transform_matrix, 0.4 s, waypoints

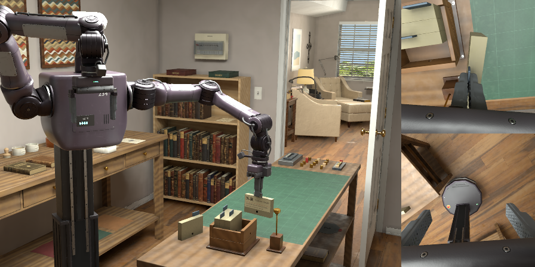R 430 -111 1416, 0 0 -100, 0 -100 0, 110. L 350 601 1038, 3 -5 -100, -29 95 -6, 2. Base. Camera 1807 -640 1650, -82 54 -19, 55 84 1
right matrix: 1.000 -0.001 -0.002 0.430 -0.001 -1.000 -0.002 -0.111 -0.002 0.002 -1.000 1.416; gripper: 0.110
left matrix: -0.955 -0.294 0.032 0.350 -0.296 0.954 -0.053 0.601 -0.015 -0.060 -0.998 1.038; gripper: 0.002
base: 0.000 0.000 0.000

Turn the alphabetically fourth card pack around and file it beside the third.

right matrix: 1.000 -0.001 -0.001 0.430 -0.001 -1.000 -0.001 -0.111 -0.001 0.001 -1.000 1.416
left matrix: -0.896 0.438 0.077 0.359 0.433 0.898 -0.077 0.546 -0.103 -0.036 -0.994 1.064; gripper: 0.000
